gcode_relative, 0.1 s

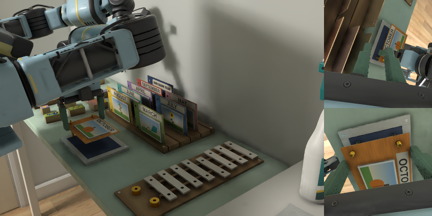R 378 57 847, 0 0 -100, 100 1 0, 103. L 549 80 993, -31 -55 -77, -87 -16 47, 24. Base. Camera 40 -853 1278, 52 76 -39, 81 -58 -5

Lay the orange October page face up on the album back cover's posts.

T1 G91 G1 X0.0 Y0.0 Z-4.8 A0.0 B0.0 C0.0 S97.2
